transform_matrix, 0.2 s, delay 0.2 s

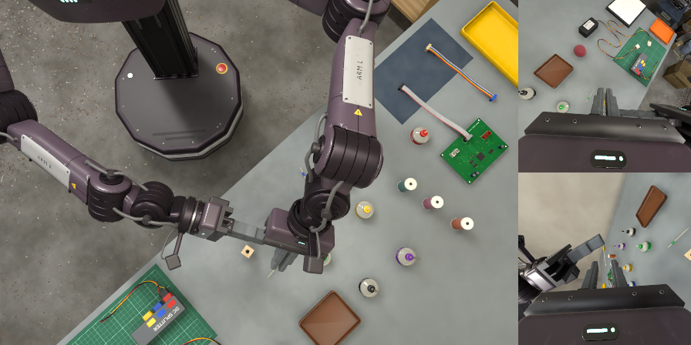R 610 286 211, 35 91 -23, 12 -28 -95, 24. L 659 315 220, 52 -35 -78, -35 -92 18, 4. Camera 607 281 994, -15 1 -99, 8 100 0
right matrix: 0.929 0.121 0.348 0.610 -0.304 -0.284 0.910 0.286 0.209 -0.951 -0.227 0.211; gripper: 0.024
left matrix: 0.784 -0.346 0.515 0.659 -0.176 -0.920 -0.349 0.315 0.595 0.183 -0.783 0.220; gripper: 0.004

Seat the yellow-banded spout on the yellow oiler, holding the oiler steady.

right matrix: 0.930 0.121 0.348 0.617 -0.304 -0.284 0.910 0.305 0.209 -0.951 -0.227 0.206
left matrix: 0.784 -0.346 0.515 0.659 -0.177 -0.920 -0.349 0.315 0.595 0.183 -0.783 0.221; gripper: 0.000
